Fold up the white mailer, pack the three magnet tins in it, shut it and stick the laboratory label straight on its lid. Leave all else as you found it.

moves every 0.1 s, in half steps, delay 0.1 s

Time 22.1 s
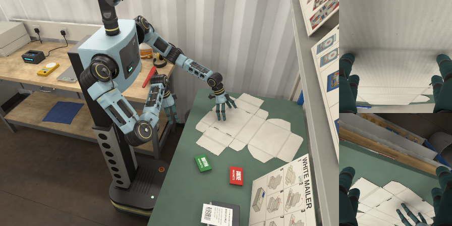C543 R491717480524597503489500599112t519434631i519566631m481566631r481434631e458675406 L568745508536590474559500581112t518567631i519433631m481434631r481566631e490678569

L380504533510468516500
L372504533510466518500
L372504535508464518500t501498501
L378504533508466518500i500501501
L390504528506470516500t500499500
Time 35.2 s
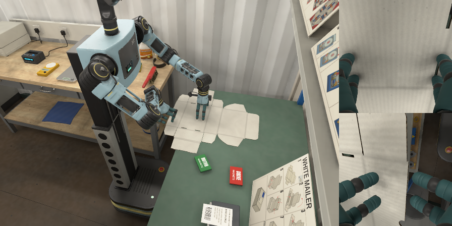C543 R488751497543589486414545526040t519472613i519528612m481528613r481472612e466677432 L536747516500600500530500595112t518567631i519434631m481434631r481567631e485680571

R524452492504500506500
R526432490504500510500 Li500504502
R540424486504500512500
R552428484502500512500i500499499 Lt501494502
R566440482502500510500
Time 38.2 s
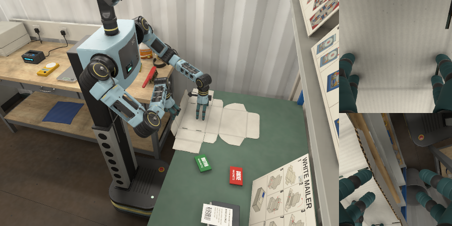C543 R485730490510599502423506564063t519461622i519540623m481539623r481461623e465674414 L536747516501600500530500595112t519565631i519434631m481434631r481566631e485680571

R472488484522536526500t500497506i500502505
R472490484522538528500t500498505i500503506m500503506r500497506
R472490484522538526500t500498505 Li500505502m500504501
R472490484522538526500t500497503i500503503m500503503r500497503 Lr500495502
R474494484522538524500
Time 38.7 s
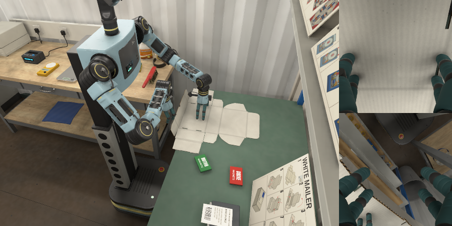C543 R479728488495598517443483580072t519456630i519544630m481544630r481456630e457676406 L536747516500600500530500595112t519566631i519434631m481434631r481566630e485680571

R480496484524538520500t500498500i500502501m500502501r500498501
R488502484524538516500 Lr500494503
R496506486526538512500t500498500i500502500m500501500r500498500 Lt500495503
R502512486526540508500i500501500m500501500r500499500
R506514486528540506500i500502500m500502500r500498500
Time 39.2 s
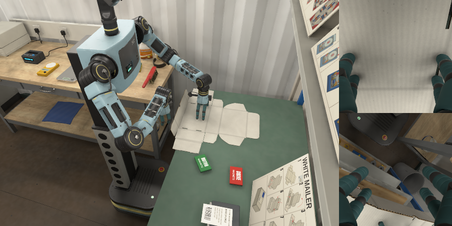C543 R476728486490593535468463587077t519453631i519547631m481547631r481453631e446677397 L536747515500600500530500595112t519567631i519434631m481434631r481566631e485680571

R510516486528542504500i500501500r500499500
R512518486528542502500t500499500i500502500r500498500
R512518488528542502500i500501500m500501500r500499500 Lt500494502
R510518488528542502500t500498500i500502500m500502500r500498500 Lm500503502
R510516488528542502500i500501500r500499500 Li500504501
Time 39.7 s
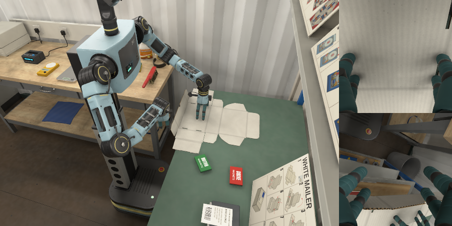C543 R478731483501584554494446584080t519452631i519548631m481548631r481452631e434676391 L536747515500600500530500595112t519566632i519434631m481434631r481566631e485680571

R510518488528542502500i500502500r500498500 Lt500494501
R512518488528542500500i500501500
R510518488528542502500r500499500
R508514490520532500500
Li500503501m500503501
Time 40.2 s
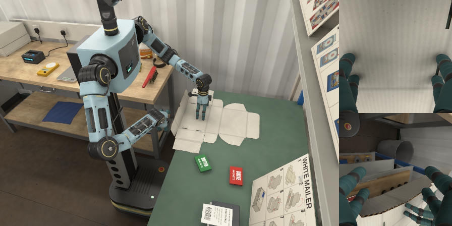C543 R480734481518572567519431570083t519450631i519550631m481550631r481450631e424675387 L536747515500600500530500595112t519566631i519434631m481434631r481566631e485680571

hold
R502500500502502500500
hold
Li500503502
Lt500495502
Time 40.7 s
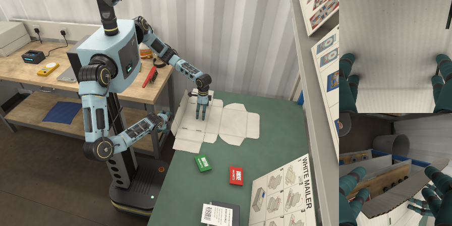C543 R480734481521570568521429567083t519450631i519550631m481550631r481450631e422675387 L536747515501600500530500595112t519566631i519434631m481434631r481566631e485680571

R504502500 Lt500495503
R524504494
R548504486500498500500
R568506478498496500500
R580504476
R592500482498496500500
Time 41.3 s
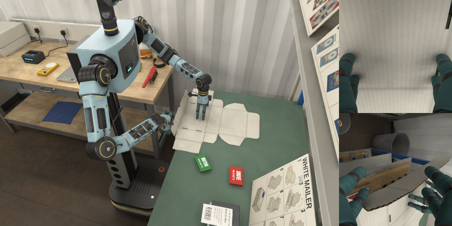C543 R489735478520571568520429568083t519450631i519550631m481550631r481450631e428675388 L536747515500600500530500595112t518566632i519434631m481434631r481566631e485680571

R602492494500498500500
R606486512 Lt501494501i500503501r500493502
R602482530
R586484550
R568488568 Lt500495502
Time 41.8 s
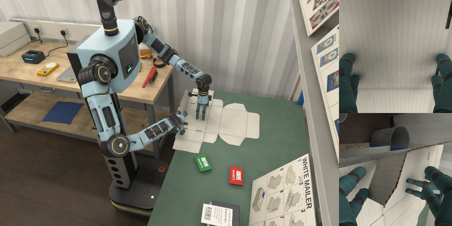C543 R508733480519571568519429568083t519450631i519550631m481550631r481449631e441677395 L536747515500600500530500595112t519566631i519434631m481434631r481566631e485680571

R538496584
R512502592
R498504576 Lr500494503
R496504546
R504500488 Lm500504501
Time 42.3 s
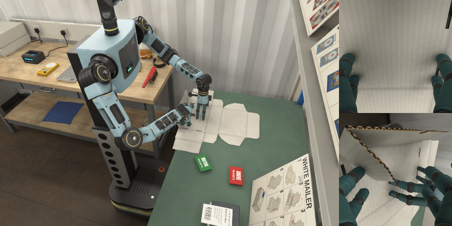C543 R513733494519571568519430568084t519449631i519550631m481550631r481449631e449681405 L536747515500600500530500595112t519566631i519434631m481434631r481566631e485680571

R510498434500500500500t500505500i500496500m500496500r500505500
R514498392496500502500t500507501i500491501m500491501r500510501
R515502376488500502500t500515500i500477499m500477499r500524499 Li500504501r500494502
R533508380480500498500t500523498i500465495m500465495r500535495
R558512392474500494500t500526495i500462490m500462490r500538490
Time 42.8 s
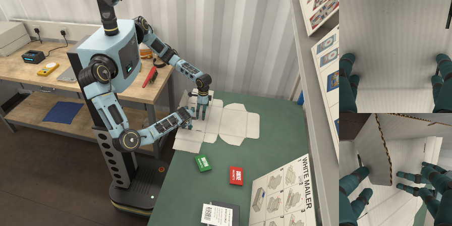C543 R514733480519573565519432571060t519460632i519536632m481536632r481464631e446676396 L536747515500600500530500595112t519566631i519434631m481434631r481566631e485680571

R578518410472502492500t500495493i500508491m500508491r500492491 Lt499495502i500503501
R588522424474502492500t500493487i500513487m500513487r500487487
R582526442480502492500t500493494i500518500m500518500r500481500
R574530454486502492500t500503498i500498498m500498498r500502498 Lt500495502
R564532464490500494500t500502494i500501494m500501494r500499494 Lm500503502
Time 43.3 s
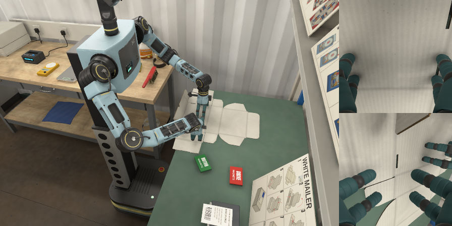C543 R530738462523582552517444581046t519468621i519530622m481530622r481469622e453673397 L536747515500600500530500595112t518566631i519434631m481434631r481566631e485680571

R558536470t500500494i500502494m500502494r500498494
R554544478494500496500t499500494i500504494m500504494r500496494 Lr500493502
R546552484496502496500t499501497i500501497m500501497r500499497
R534542496t500505498i500494497m500494497r500507497
R522526506t500502498i500497497m500497497r500503497
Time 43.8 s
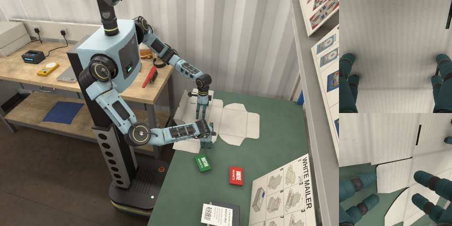C543 R540746457525583550515446583043t519471614i519530615m481530615r481470615e459674405 L536747515500600500530500595112t518566631i519434631m481434631r481566631e485680571

R512512514t500504499i500494498m500494498r500506498 Li500503502
R506504518t500507496i500488494m500488494r500512494
R504492516506500498500t500498500i500501499m500501499r500499499 Lr500494502
R502478514514498496500m500504500r500496500 Lm500504501
R502476512514498496500t500497501
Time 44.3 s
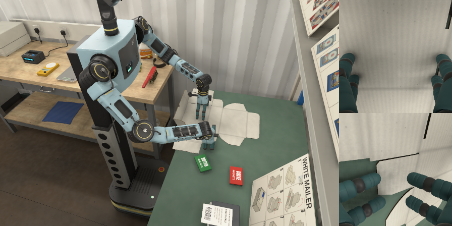C543 R542747459525583550515445582034t518472612i519523611m481522611r481478611e460674407 L536747515500600500530500595112t518566631i519434631m481434631r481566631e485680571

Rt500499500
hold
Lt500494502
hold
Li500502501m500503501
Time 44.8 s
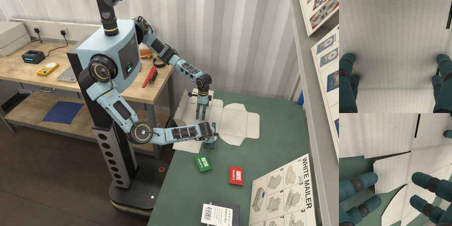C543 R542744459526580554513441580041t519471613i519528612m481528612r481472612e460674406 L536747515500600500530500595112t518566631i519434631m481434631r481566631e485680571

R502496510 Lr500493503
R504486512508500496500t500501499
R504472516514500496500
R506460526506500498500
R510454538492502502500t500501498e520480494 Li500502500
R514454554476504506500 Lr500492503
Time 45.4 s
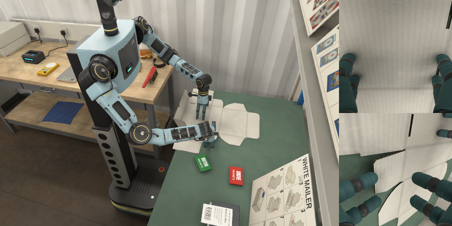C543 R542739460526579556513440579040t519472612i519528612m481528612r481472612e460673404 L536747515500600500530500595112t518566631i519435632m481435631r481567631e485680571

R518460566466506508500 Lm500502502
R520470572464506510500
R520480576466506508500t500497502
R518492574472506506500t500496504 Lm500502501
R518500568478506504500t500494505
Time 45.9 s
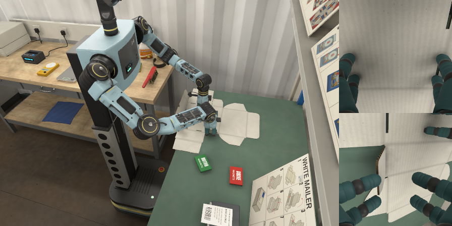C543 R545732470522590537518459589036t518476608i519528612m481528612r481472612e471667412 L536747515501600500530500595112t518566631i519434631m481434632r481566631e485680571

R514510556t500493506 Li500502501
R510518546498502498500t500492506
R510530546504502498500t500491506 Lm500503501
R510544550t499489507 Lr500493502
R510560552t498487507 Li500503502m500504501
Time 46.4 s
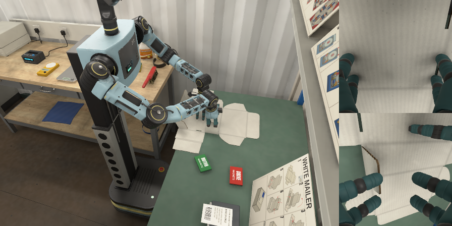C543 R549732481521592532520464591033t519478609i519528612m481528612r481472612e475666424 L536747516501600500530500595112t518565631i519433630m481433631r481565632e485680571

R510566546t499484507
R504526520 Lr500494502
R494490482t500496500
R484470442t500498499 Lt501496502
R478470414t500499498 Li500504502m500505502
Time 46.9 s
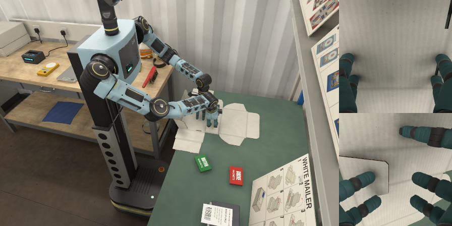C543 R549738484522592532520464591045t518467616i519528612m481528612r481472612e475667426 L536747516500600500530500595112t519565631i519433631m481433631r481565631e485680571

R470478396496500500500t500500498
R462482388492500502500t501502497e466496396 Lr500494502
R444488390486500506500t501501500i500498499m500498499r500502499 Li500504501r500494502
R428492398482502510500t500501499i500501500m500501500r500499500 Lt500495501
R412498406484502512500t500501499 Lr500494502
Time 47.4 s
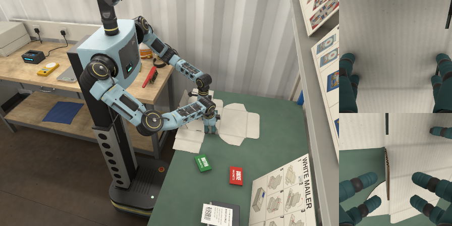C543 R542734466522594528521468592041t519470614i519527612m481527612r481473612e467667406 L536747515500600500530500595112t519566631i519434631m481434631r481566631e485680571

R404504414490502512500m500501500
R396510422502500510500t500501499
R392520430516498508500 Lt499496502
R394530438528496506500
R400540446538496504500
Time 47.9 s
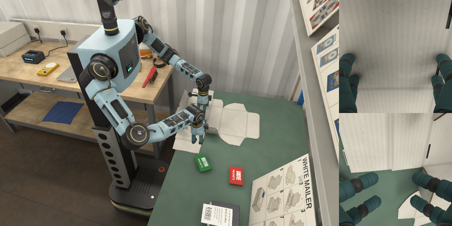C543 R522735450517595527523470592040t519472613i519528612m481528612r481472612e451667389 L536747515500600500530500595112t519566631i519434631m481434631r481566631e485680571

R416548456542498504500 Lt500495502
R434554466544498504500
R460542478534500502500
R480526486 Lr500494503
hold
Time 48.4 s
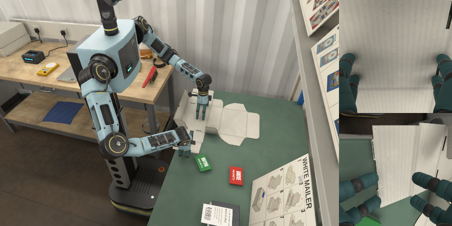C543 R507744443514584552522446581040t519472613i519528612m481528612r481472612e438667383 L536747515500600500530500595112t518567631i519434631m481434631r481566631e485680571

hold
hold
hold
R502514504 Lt500494502r500493502
R502524508
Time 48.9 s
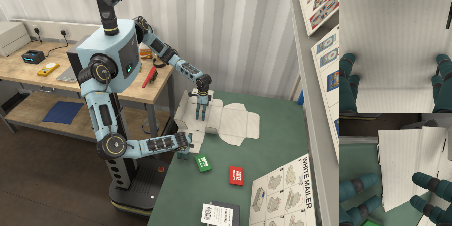C543 R507745443515584552523446581040t519472613i519528612m481528612r481472612e437667383 L536747515500600500530500595112t518566631i519434631m481434631r481566631e485680571

R504524514
R504514518
R506506518
R506502520
R504490516506500498500r500499501
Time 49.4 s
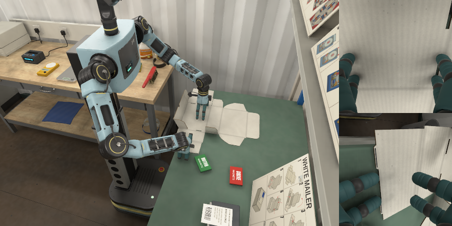C543 R508748445514584552523446581039t518473612i519528612m481528612r481473612e439669385 L536747515500600500530500595112t519566631i519434631m481434631r481566631e485680571

R504476512512500496500
R502464510516500496500 Li500503501
R504456514516500496500
R506450524508500498500e502486488
R510448536498500500500e516486492
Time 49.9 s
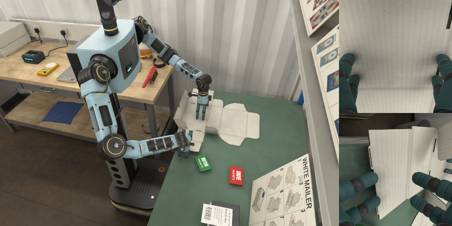C543 R508740447516580558522440577041t519471613i519528612m481528612r481471613e437668383 L536747515500600500530500595112t519566631i519435631m481434631r481567631e485680571

R514448552490500504500 Lm500503501
R518454564484498504500 Li500502502
R522462582484498504500 Lr500492503
R524470588486498504500
R516470566490500504500r500499501 Li500501501
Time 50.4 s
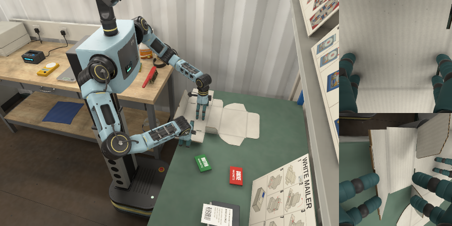C543 R511731456514586549523449583038t518474611i519528612m481528612r481474611e445666385 L536747515500600500530500595112t518566631i519434632m481435631r481566631e485680571

R506470524492500504500 Lm500502501
R492488466494500502500t500497502r500498502
R482514422494500500500t500499501
R474556404
R476586410496500502500 Li500503500r500494502
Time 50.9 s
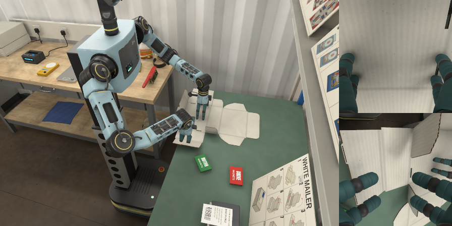C543 R510731452513588545524453585040t518471613i519528612m481528612r481472613e443665383 L536747516500600500530500595112t519565631i519433632m481433631r481565631e485680571

R484596442496500502500 Lt500496502
R496590484 Li500503500r500494502
R508564528496500500500
R516536562494500500500 Li500503501
R526510582494500502500 Lr500494502
